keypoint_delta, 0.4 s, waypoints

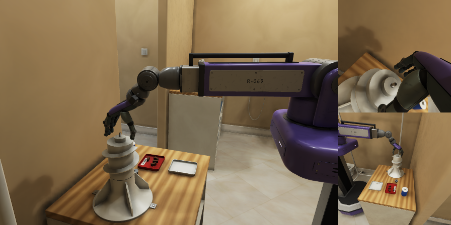R -169 303 683, 1 100 -2, -96 2 29, 84, tips 15 -1 122, 21 97 121, 4 98 123, -13 96 120, -28 95 102. Camera 584, 1 30 95, 100 -2 0

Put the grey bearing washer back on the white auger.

R505483539470501510525498493t500514500i500485502m500482500r500484500l501487505
